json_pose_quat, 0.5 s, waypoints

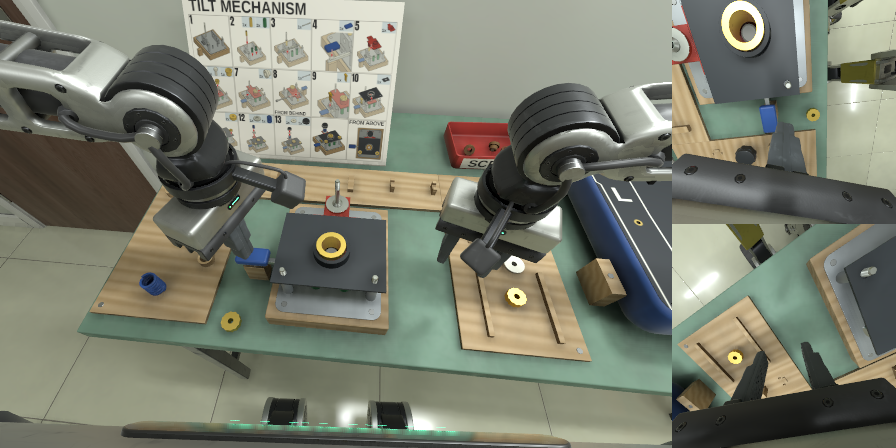R 309 -168 106, 0 0 -100, 38 93 0, 44. L 306 131 129, 0 0 -100, -92 40 0, 0. Base. Head 2 55. Camera 112 2 466, 57 2 -82, 3 -100 0
{"right": {"position": [0.309, -0.168, 0.106], "rotation": [0.001, 0.192, 0.981, 0.000], "gripper": 0.044}, "left": {"position": [0.306, 0.131, 0.129], "rotation": [0.003, 0.547, -0.837, 0.001], "gripper": 0.000}, "base": [0.000, 0.000, 0.000], "head": [0.028, 0.960]}

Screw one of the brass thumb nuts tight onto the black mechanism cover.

{"right": {"position": [0.302, -0.222, 0.081], "rotation": [0.001, -0.006, 1.000, 0.000]}, "left": {"position": [0.291, 0.141, 0.122], "rotation": [0.003, 0.412, -0.911, 0.001], "gripper": 0.035}, "head": [0.030, 0.958]}
